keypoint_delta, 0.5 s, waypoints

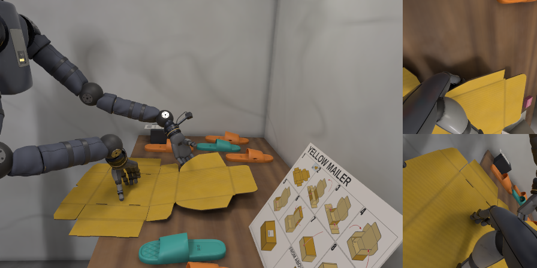R -242 514 1061, 17 99 2, -2 -2 100, 96, tips 15 -13 123, 21 106 124, 4 105 125, -13 107 122, -28 104 102. L 2 449 1232, 56 13 -82, -19 -94 -28, 96, tips 15 12 123, 21 -106 124, 4 -107 125, -13 -107 122, -29 -105 102. Base. Camera 529, 1 28 96, 100 -4 0

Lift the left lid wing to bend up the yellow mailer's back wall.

R499508501499498495499503495t501502501i500500500m500505501 L492467513428506475491482478t500500500i500500500m500500500r500500500l500501500 B500500500
